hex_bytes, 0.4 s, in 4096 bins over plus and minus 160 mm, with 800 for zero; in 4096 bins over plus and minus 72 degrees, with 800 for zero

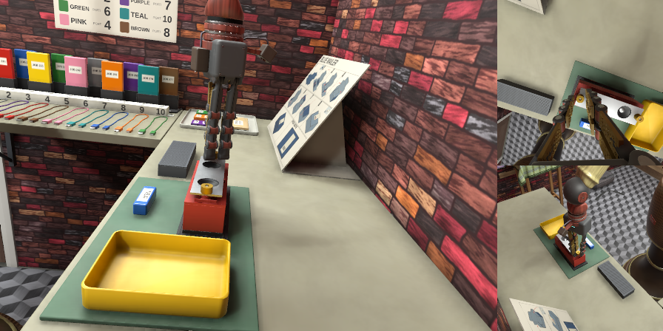R -40 185 581, 0 100 1, 41 1 -91, 25. Camera 286, 4 35 94, 99 -12 0

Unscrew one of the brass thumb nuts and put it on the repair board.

8018008067FD7FA8D7F4A
